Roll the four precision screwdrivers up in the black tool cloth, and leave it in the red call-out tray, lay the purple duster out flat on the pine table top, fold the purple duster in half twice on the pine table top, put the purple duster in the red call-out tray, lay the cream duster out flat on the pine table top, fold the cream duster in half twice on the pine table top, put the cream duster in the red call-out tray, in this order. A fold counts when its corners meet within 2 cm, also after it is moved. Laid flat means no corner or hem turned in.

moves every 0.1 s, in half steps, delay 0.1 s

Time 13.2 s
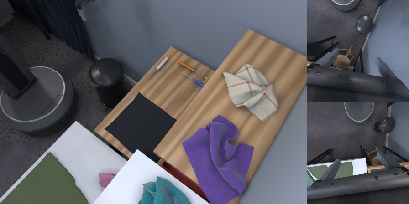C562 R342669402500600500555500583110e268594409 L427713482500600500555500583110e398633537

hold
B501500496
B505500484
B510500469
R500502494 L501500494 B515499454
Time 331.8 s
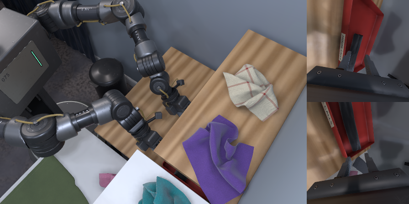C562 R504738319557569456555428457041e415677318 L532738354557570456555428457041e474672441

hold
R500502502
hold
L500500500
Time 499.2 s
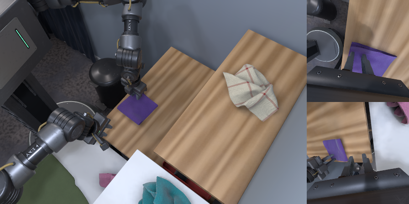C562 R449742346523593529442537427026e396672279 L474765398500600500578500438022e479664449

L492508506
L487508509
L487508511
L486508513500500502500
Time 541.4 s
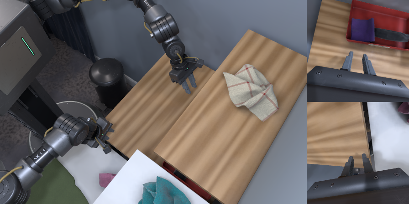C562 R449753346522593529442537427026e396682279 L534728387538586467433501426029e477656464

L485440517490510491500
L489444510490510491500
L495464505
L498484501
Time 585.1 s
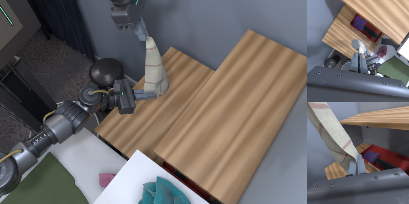C562 R497695361591531526528500404002e398664287 L492641376529595491472500404003e450573440

hold
hold
hold
hold
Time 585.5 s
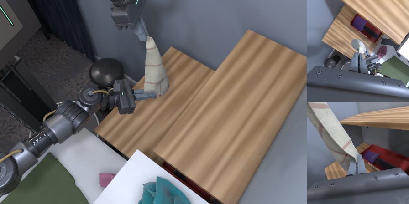C562 R497695361591531526528500404002e398664287 L492641376529595491472500404003e450573440

hold
R498500500500500500513
hold
hold
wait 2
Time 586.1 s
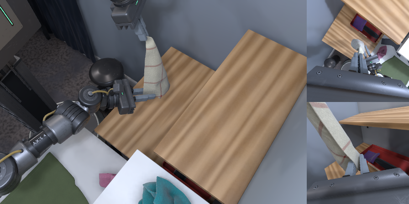C562 R497695361591531526528500404015e398664287 L492641376529595491472500404003e450573440

hold
hold
hold
hold
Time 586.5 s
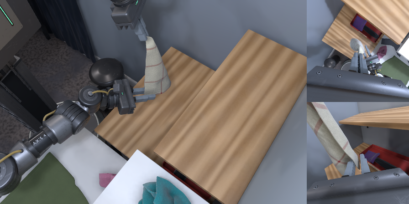C562 R497695361591531526528500404015e398664287 L492641376529595491472500404003e450573440

hold
hold
hold
hold
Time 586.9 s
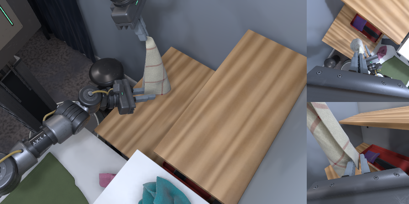C562 R497695361591531526528500404015e398664287 L492641376529595491472500404003e450573440

hold
hold
hold
hold
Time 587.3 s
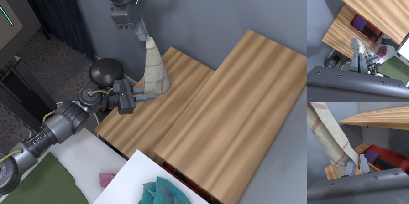C562 R497695361591531526528500404015e398664287 L492641376529595491472500404003e450573440

hold
hold
hold
hold
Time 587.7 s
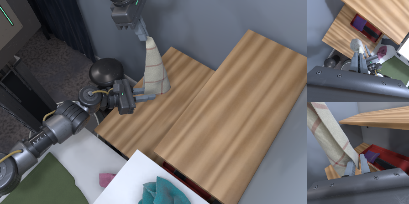C562 R497695361591531526528500404015e398664287 L492641376529595491472500404003e450573440

hold
hold
hold
hold
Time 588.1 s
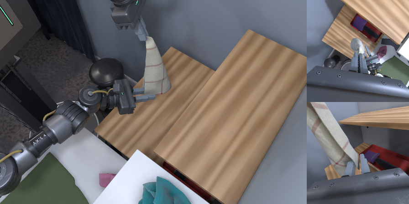C562 R497695361591531526528500404015e398664287 L492641376529595491472500404003e450573440

hold
hold
hold
R497498495
R492496490
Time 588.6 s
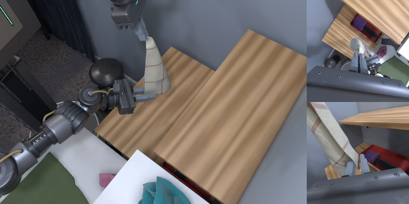C562 R497695361591531526528500404015e398664287 L492641376529595491472500404003e450573440

R491494487
R491494487
R494496492
hold
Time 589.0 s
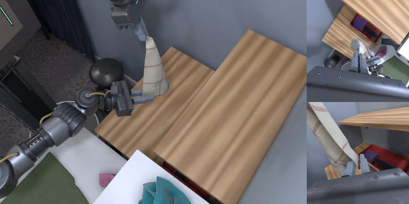C562 R495694358591531526528500404015e396664285 L492641375529595491472500404003e450573440

hold
hold
hold
hold
hold
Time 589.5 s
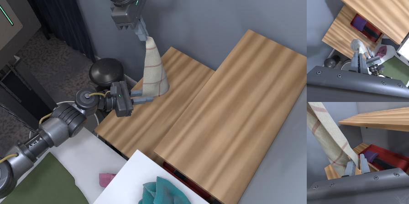C562 R495694358591531526528500404015e396664285 L492641376529595491472500404003e450573440

hold
R500500500500500500495
hold
R500500500500500500495
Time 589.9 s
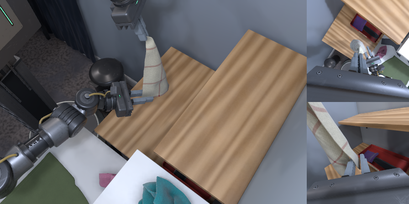C562 R495694358591531526528500404015e396664285 L492641376529595491472500404003e450573440

hold
R498500500500500500497
hold
R500500500500500500497
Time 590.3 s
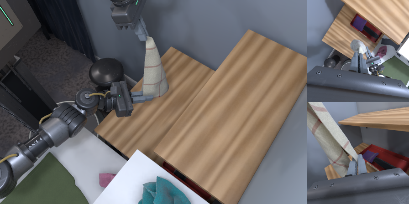C562 R495694358591531526528500404005e396664285 L492641376529595491472500404003e450573440

hold
hold
hold
hold
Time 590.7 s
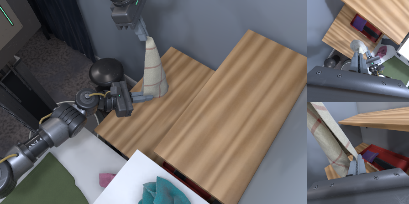C562 R495694358591531526528500404002e396664285 L492641376529595491472500404003e450573440

R498498501500500500504
hold
R500500500
hold
R500500500
hold
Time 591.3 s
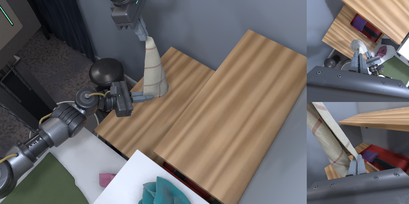C562 R495694358591531526528500404002e396664285 L492641376529595491472500404003e450573440

R497498495495500503500 L504504501500504500500
R493494488485500509500 L512510503500510498500
R490490481478500513500 L517518506499514498500
R488490481476500514500 L521520507499518498500
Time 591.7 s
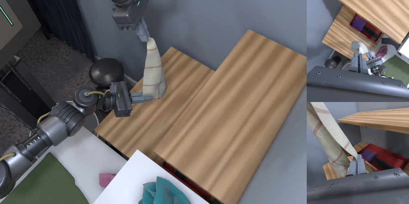C562 R494693356590536524528495404002e396661284 L493643376529595490468500405003e451574440

R488492481476498514500 L520520509499518498500
R486492480476498514500 L521520507499518498500
R487492478476500514500e516440510 L521520505499518498500
R487490478476500514500e518438511 L521520505499518498500
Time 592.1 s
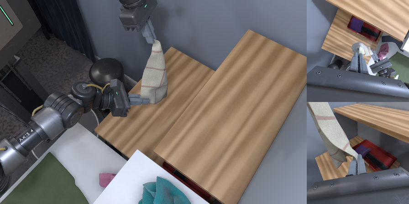C562 R491691352585549517530480407002e399648284 L498648377529594485455500411003e455577446

R489490479476500514500e517446515 L521518507499518498500
R486492480475500516500 L521520507500518500500
R488492481475500516500 L521520505500518500500
R489492479476500514500 L519522505499518498500
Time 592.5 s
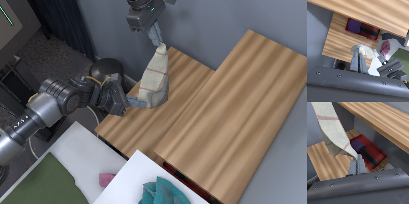C562 R489690348580559509532469411002e401640286 L502651379528594482445500416003e457579448

R493490480476498514500 L520522503499518496500
R495486480480494515500 L520524501499516496500
R496486484483492518500 L521526499499514496500
R498486483483492518500 L521528499499512496500
